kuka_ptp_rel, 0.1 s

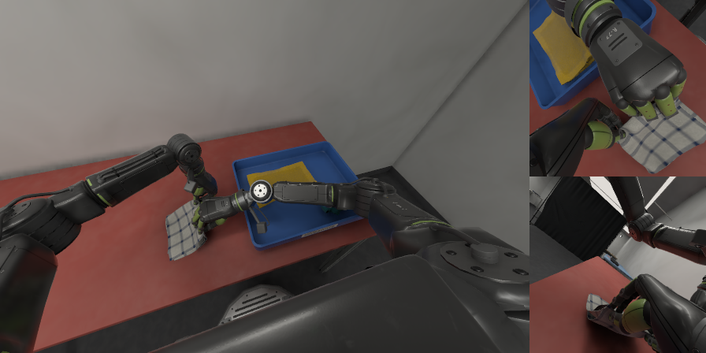R joints 45 30 -77 99 113 -26 -68, 365 96 67, 1 59 -81, 0 81 59, 0, tips 15 36 125, 23 51 126, 5 51 125, -13 49 123, -28 48 110. L joints 71 22 -83 84 73 -87 -28, 469 105 67, -1 60 -80, -1 80 60, 0, tips 17 -46 124, 20 -60 126, 4 -57 127, -13 -50 122, -28 -53 109. Torso joints 464. Base. Camera 96 -23 607, 59 -18 -78, -30 -96 0

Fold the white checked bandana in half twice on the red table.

R: PTP_REL {A1 -1.73, A2 0.09, A3 2.01, A4 -0.40, A5 1.84, A6 -1.31, A7 -2.70}
R: GRIP(0.0)
L: PTP_REL {A1 0.49, A2 -1.40, A3 -0.64, A4 -0.94, A5 -0.39, A6 -1.30, A7 0.65}
L: GRIP(0.5)
